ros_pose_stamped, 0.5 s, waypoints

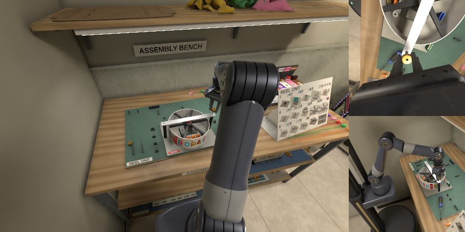R 525 -215 182, 0 -1 -100, 79 61 0, 25. Base. Camera 21 133 688, 69 -18 -70, -25 -97 0
pose: {position: {x: 0.5255, y: -0.2149, z: 0.1815}, orientation: {x: 0.443, y: 0.897, z: -0.002, w: 0.002}}
gripper: {position: 0.0252}
base: {forward: 0.0000, left: 0.0000, turn_left: 0.000}

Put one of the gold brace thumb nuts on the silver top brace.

pose: {position: {x: 0.5239, y: -0.2141, z: 0.1720}, orientation: {x: 0.443, y: 0.897, z: -0.002, w: 0.002}}
gripper: {position: 0.0153}
base: {forward: -0.0001, left: 0.0000, turn_left: 0.000}
